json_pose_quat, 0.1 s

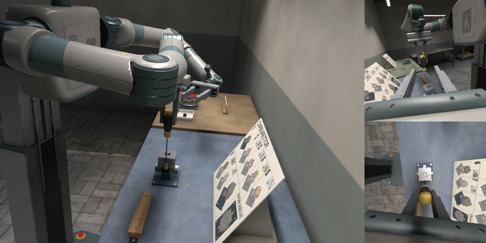R 429 44 260, 0 0 -100, 100 1 0, 33. L 450 262 286, -17 -99 -3, -99 17 1, 56. Base. Camera 743 -910 660, -25 90 -37, 96 29 6
{"right": {"position": [0.429, 0.044, 0.260], "rotation": [0.000, 0.702, 0.712, 0.001], "gripper": 0.033}, "left": {"position": [0.450, 0.262, 0.286], "rotation": [0.533, 0.465, -0.548, 0.447], "gripper": 0.056}, "base": [0.000, 0.000, 0.000]}

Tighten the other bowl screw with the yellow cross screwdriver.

{"right": {"position": [0.429, 0.044, 0.248], "gripper": 0.000}}
